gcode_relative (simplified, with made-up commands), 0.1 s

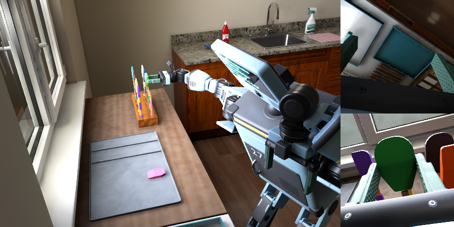R 142 -899 250, 94 -34 3, -34 -94 0, 52. L 353 238 385, 0 0 -100, 0 100 0, 110. Base. Camera 908 603 903, -45 -76 -47, -84 54 -6

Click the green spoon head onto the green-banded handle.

T1 G91 G1 X-0.1 Y0.0 Z-4.9 A0.0 B0.0 C0.0 S38.8
